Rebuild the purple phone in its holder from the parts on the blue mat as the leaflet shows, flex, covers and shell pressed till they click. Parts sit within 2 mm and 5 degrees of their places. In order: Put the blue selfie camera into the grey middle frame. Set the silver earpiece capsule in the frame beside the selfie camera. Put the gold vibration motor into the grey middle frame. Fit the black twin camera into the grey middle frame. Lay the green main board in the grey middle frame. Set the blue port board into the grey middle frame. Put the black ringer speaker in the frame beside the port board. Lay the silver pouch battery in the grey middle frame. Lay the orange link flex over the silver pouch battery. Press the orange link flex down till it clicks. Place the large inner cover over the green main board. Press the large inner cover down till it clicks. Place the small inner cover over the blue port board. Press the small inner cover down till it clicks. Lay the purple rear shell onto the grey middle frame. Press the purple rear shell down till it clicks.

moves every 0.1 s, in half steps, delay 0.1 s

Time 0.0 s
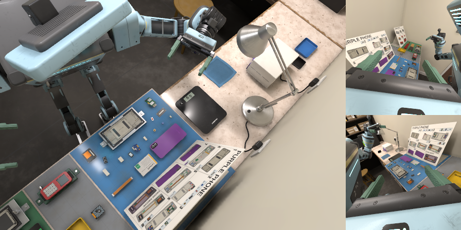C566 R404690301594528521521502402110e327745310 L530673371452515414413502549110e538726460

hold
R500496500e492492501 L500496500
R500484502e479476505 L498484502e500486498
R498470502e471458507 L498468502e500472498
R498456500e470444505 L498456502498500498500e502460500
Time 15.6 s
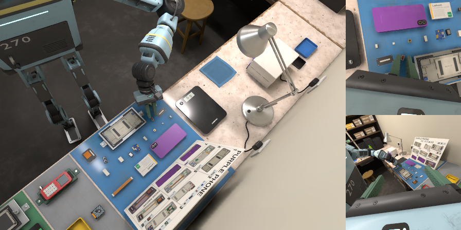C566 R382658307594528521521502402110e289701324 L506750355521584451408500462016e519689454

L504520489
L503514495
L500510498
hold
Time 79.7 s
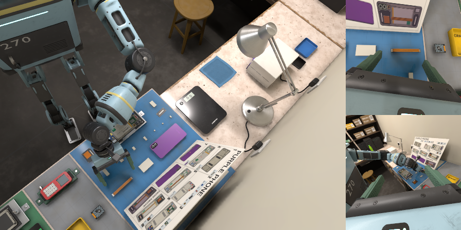C566 R382658306594528521521501402110e289701324 L476746286538577450420501440110e488693383

L504500475500478500500e461476462
L502500488500488500500e478484479
L501498494500494500500e492488487
Le499490492
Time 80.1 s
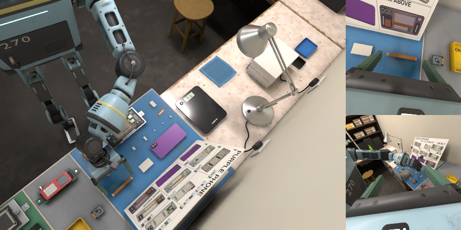C566 R382658307594528521521501402110e289701324 L476746283544578454428500431110e483690378

hold
hold
L500502500500500500500
hold
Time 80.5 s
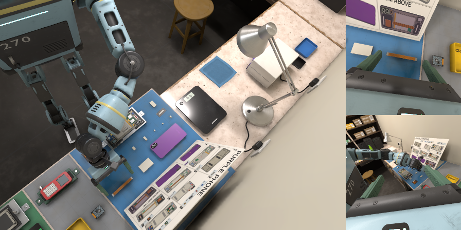C566 R382658307594528521521501402110e289701324 L476746283544578455428501431110e483688377

hold
L505506495
L509514492500498500500e493494493
L513520490e490490489
L514520488e488494490
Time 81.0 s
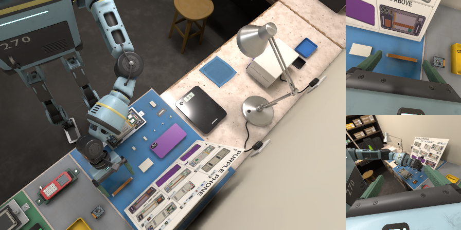C566 R382658307594528521521502402110e289702324 L477748282544578455428501430110e482688376

L511520490500498502500
L507518493
L504514497
L502510500
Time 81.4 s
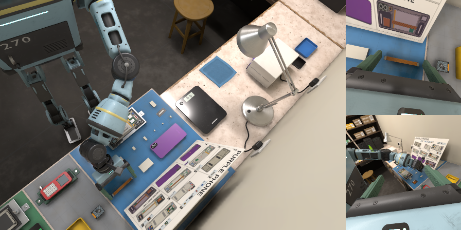C566 R382658307594528521521501402110e289702324 L480753279544578456429500429110e478688375

hold
hold
hold
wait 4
L500500500500500500490
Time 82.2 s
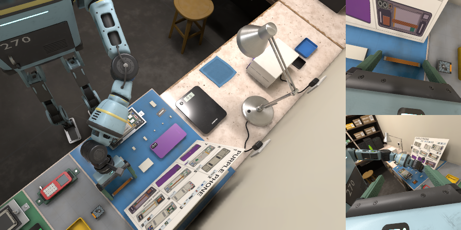C566 R382658307594528521521501402110e289702324 L480754279544578456429500429110e478689375

hold
hold
hold
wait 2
L500488502
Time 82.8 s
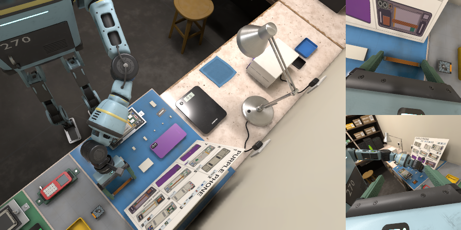C566 R382658307594528521521502402110e289702324 L480754279544578456429500429101e478689374

L499474506
L497468529
L493472558
L491482582
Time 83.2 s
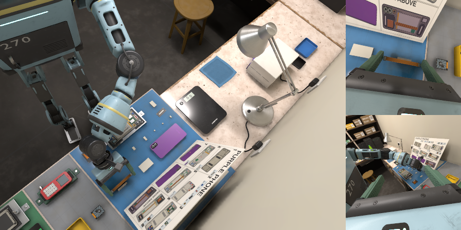C566 R382658306594528521521502402110e289702324 L479748284544578455429500430101e483687377

L490494599
L489502607502500500500
L487504607
L487504605
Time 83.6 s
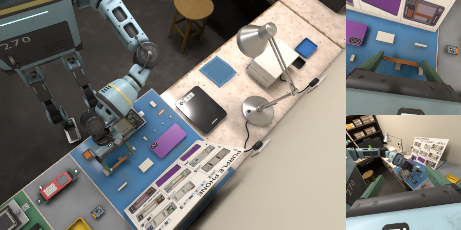C566 R382658307594527521521501402110e289702324 L476746308544578455429500430101e500689392

L489504607e541504556
L488504603e537502553
L488504599502502500500
L490506587
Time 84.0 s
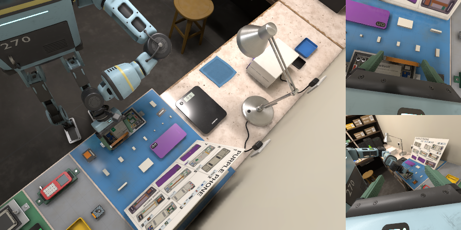C566 R382658307594528521521501402110e289701324 L474746328544577455429500430101e507689401

L493508568
L496512539
L499514516
L499510504
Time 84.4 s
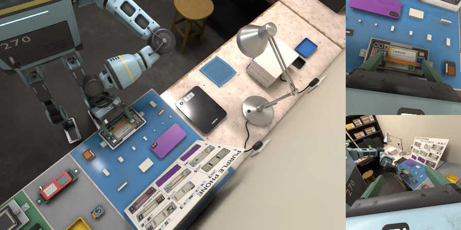C566 R382658307594528521521501402110e289702324 L472748340544577455428500430101e511691409

hold
hold
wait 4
L502502498498498500500
L504502497498496500500
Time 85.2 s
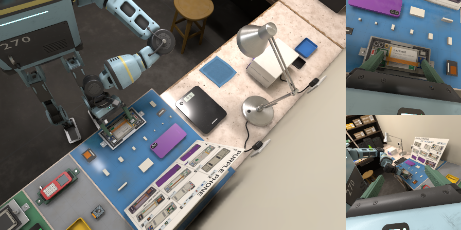C566 R382658307594528521521501402110e289701324 L472749340544577455429500430101e510692410

L504504499
L502504500
L500504500
hold
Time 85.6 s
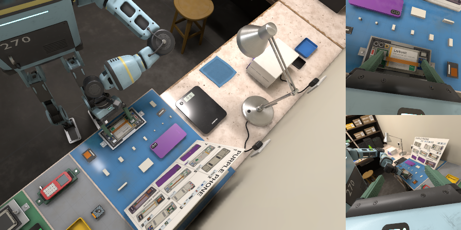C566 R382658307594528521521501402110e289701324 L473750340545577455429500429101e510693410

hold
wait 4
L500500500500500500505
hold
hold
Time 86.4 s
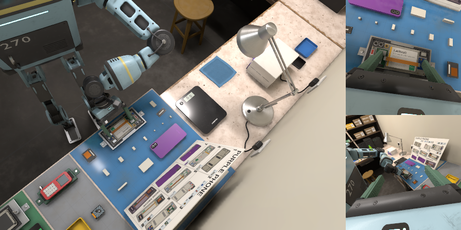C566 R382658307594528521521501402110e289701324 L473750340545577455429500429106e510693410

hold
L500498500
L498496500
L498494500500500500484
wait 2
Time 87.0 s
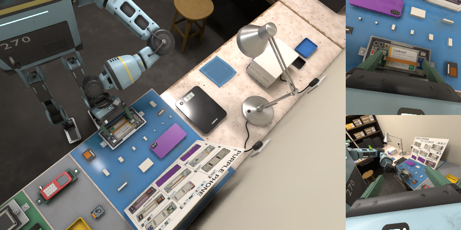C566 R382658307594528521521501402110e289701324 L473749340545577455429500429106e510693410

hold
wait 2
L500502500
L500506500
L500510502
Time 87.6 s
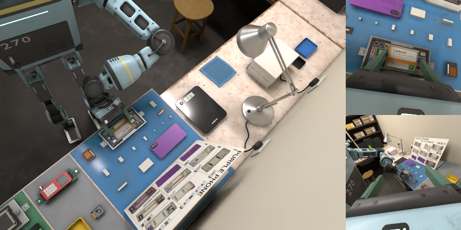C566 R382658307594528521521501402110e289701324 L473749340545577455429500429090e510693410

L500510502
L500514502
L500520502502500500500
L500522502
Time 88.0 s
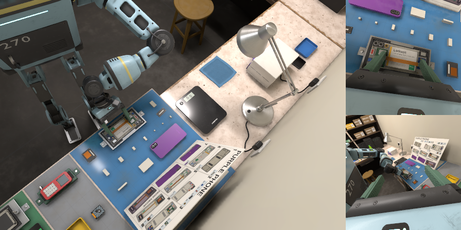C566 R382658307594528521521501402110e289701324 L473750340546576454430500429090e510693410

L500522502
hold
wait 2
L500510502e502494498
L498498500e503490495
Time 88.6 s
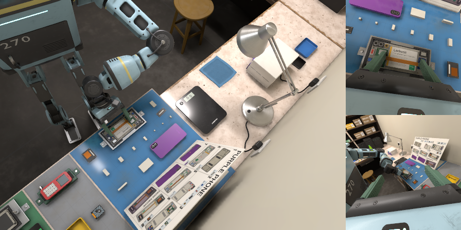C566 R382658307594528521521502402110e289702324 L473750340546576454430500429090e510693409

L495486497e501490494
L488478490e497492484
L469480473502500502500e481490460
L448490456503500504500e465486433
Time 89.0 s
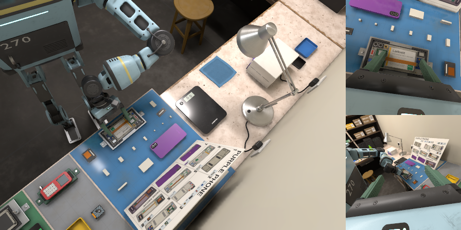C566 R382658307594528521521501402110e289701324 L471747339545577455429500429090e510692408

L434494440503500504500e452474415
L426500433505500503460e439478411
L426498431503500504460e431490422
L427502435503500504460
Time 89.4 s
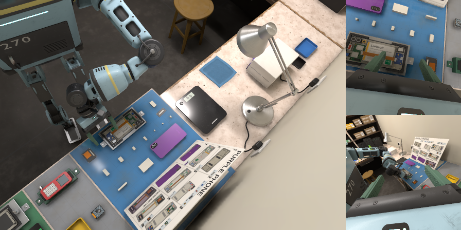C566 R382658306594528521521501402110e289701324 L458746327544579457429501429090e499687390

L436500443503500504472
L448500456
L467500471502502502500
L481500483
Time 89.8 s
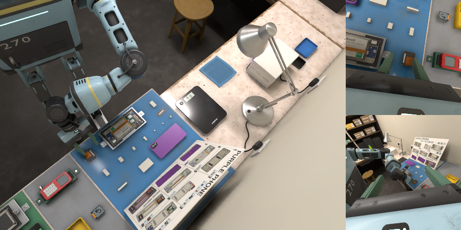C566 R382658307594528521521501402110e289701324 L443746314542581459429501429050e484688378

L492500491
hold
hold
hold
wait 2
